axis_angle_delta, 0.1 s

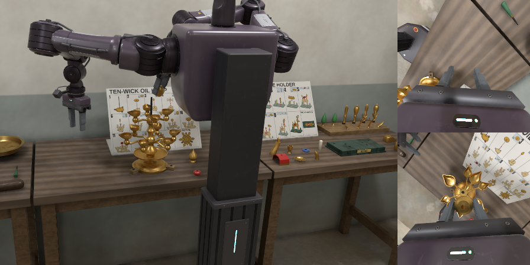R 388 109 1117, 25 24 -94, 71 -71 0, 43. L 432 416 973, 0 0 -100, 83 56 0, 48. Base. Camera -1130 516 1536, 87 -34 -35, -34 -94 6

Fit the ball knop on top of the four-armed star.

right position: 0.4 0.4 0.1; gripper: 3.1
left position: 0.0 0.0 0.0
base: 0.0 0.0 0.0
